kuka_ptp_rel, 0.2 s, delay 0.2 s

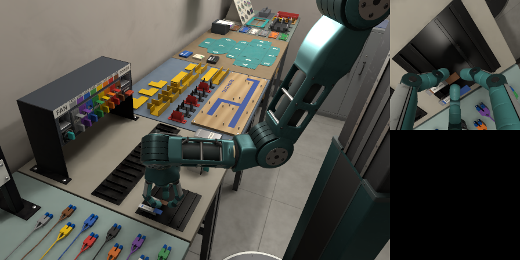R joints -8 9 89 -39 -106 -89, 410 -16 35, -6 3 -100, 6 100 3, 22, tips 0 -20 153, 16 9 152, -17 10 152. Torso joints 811. Base. Camera 395 551 684, -8 -81 -58, -100 4 7

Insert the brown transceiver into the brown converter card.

PTP_REL {A1 0.04, A2 0.15, A3 -0.28, A4 0.02, A5 0.08, A6 0.02}
GRIP(22.5)
